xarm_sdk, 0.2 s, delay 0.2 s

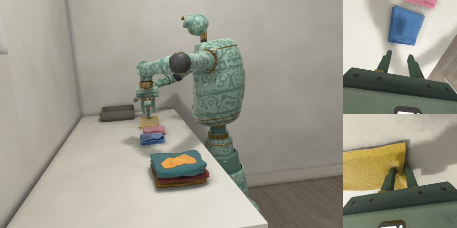R 473 -245 816, -5 14 -99, 24 -96 -15, 26. L 368 317 980, 0 0 -100, -97 -23 0, 41. Base. Camera 102 1774 1282, 10 -97 -22, -99 -9 -6
right.set_servo_cartesian([473.3, -245.0, 815.8, -171.6, 0.9, 14.1])
right.set_gripper_position(199)
left.set_servo_cartesian([368.4, 316.5, 980.3, 180.0, 0.1, -76.7])
left.set_gripper_position(317)
base.move(0.0, 0.0, 0.0)

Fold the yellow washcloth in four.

right.set_servo_cartesian([472.2, -240.1, 814.0, -172.0, 1.1, 14.1])
right.set_gripper_position(130)
left.set_servo_cartesian([368.6, 316.4, 980.4, 180.0, 0.1, -76.7])
base.move(-0.1, 0.2, 0.0)
